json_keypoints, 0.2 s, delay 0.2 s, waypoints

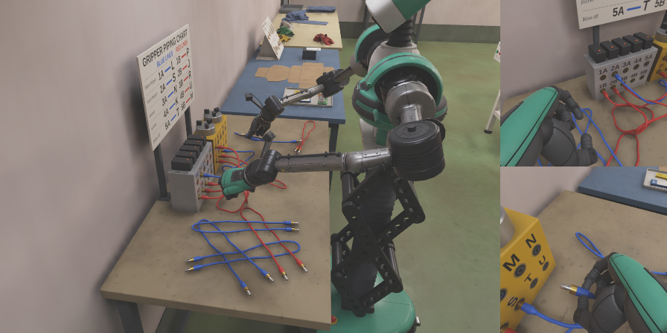R 501 -176 89, 48 22 -85, 9 -97 -21, 1, tips 17 35 106, 19 56 107, 6 45 63, -10 43 56, -22 42 51. L 433 322 180, -1 -49 -87, -100 3 -1, 13, tips 18 -27 106, 17 -67 108, 6 -43 74, -10 -40 66, -22 -39 59. Base. Camera 240 1204 818, 15 -84 -53, -98 -18 0
{"right": {"points": [443.5, -202.9, 190.5, 500.5, -165.9, 91.1, 502.4, -186.2, 86.8], "thumb": [17.1, 34.8, 105.6], "index": [18.6, 56.3, 107.5], "middle": [6.5, 44.9, 62.7], "ring": [-9.9, 43.0, 55.6], "little": [-21.8, 42.0, 50.9]}, "left": {"points": [434.5, 381.7, 284.2, 416.9, 322.8, 179.8, 450.0, 321.8, 180.0], "thumb": [17.6, -27.0, 106.0], "index": [17.2, -66.9, 108.0], "middle": [6.3, -43.4, 74.2], "ring": [-9.9, -40.2, 65.8], "little": [-21.7, -39.3, 59.2]}, "base": [0.0, 0.0, 0.000]}

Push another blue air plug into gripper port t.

{"right": {"points": [482.4, -188.1, 163.6, 543.0, -157.7, 64.0, 542.5, -177.2, 59.8], "thumb": [19.0, 48.3, 98.6], "index": [21.6, 41.8, 98.5], "middle": [6.5, 45.4, 62.2], "ring": [-10.3, 42.6, 55.6], "little": [-21.8, 42.0, 49.8]}, "left": {"points": [434.4, 381.7, 284.2, 416.5, 322.7, 179.8, 450.0, 321.7, 180.1], "thumb": [17.6, -26.8, 106.3], "index": [17.1, -67.1, 108.1], "middle": [6.2, -43.6, 73.2], "ring": [-9.9, -40.2, 65.6], "little": [-21.5, -39.3, 59.3]}, "base": [0.0, -0.5, 0.000]}
